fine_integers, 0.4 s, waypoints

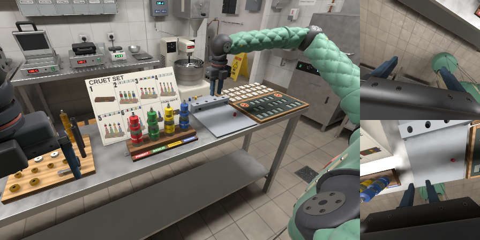R 648 -52 1040, 0 1 -100, -21 -98 -1, 29. L 440 647 1144, 0 0 -100, 0 -100 0, 110. Base. Camera 142 589 1402, 65 -54 -54, -64 -77 0
64841,-5232,104003,-31180,3342,4,2939,43997,64670,114382,31386,5,-29,11000,0,0,0

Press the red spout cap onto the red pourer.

63343,-14278,99427,-31207,3353,22,2939,43969,64629,114397,31406,5,-37,11000,0,9,-1
